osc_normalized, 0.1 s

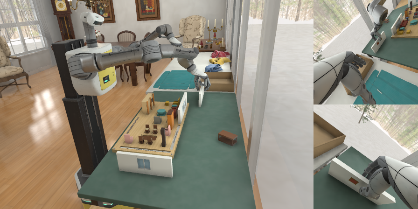R 704 198 82, 1 0 -100, 100 -3 1, 31, tips 15 27 134, 25 74 135, 7 74 135, -11 43 72. L 473 541 236, 0 0 -100, -87 50 0, 104, tips 9 10 133, 25 -112 135, 7 -113 135, -11 -113 131. Base. Camera 786 -1186 596, -26 87 -41, 97 25 -8

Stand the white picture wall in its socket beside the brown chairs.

[0.000, 0.000, 0.000, 0.000, 0.000, 0.000, 0.45, 0.003, 0.016, -0.004, 0.000, -0.008, -0.001, 0.000, -0.014, -0.001, 0.000, 0.000, 0.000, 0.000, 0.000, 0.000, 0.000, 0.000, 0.000, -1.00, 0.000, 0.000, 0.000, 0.000, 0.000, 0.000, 0.000, 0.000, 0.000, 0.000, 0.000, 0.000, 0.000, 0.000, 0.000]
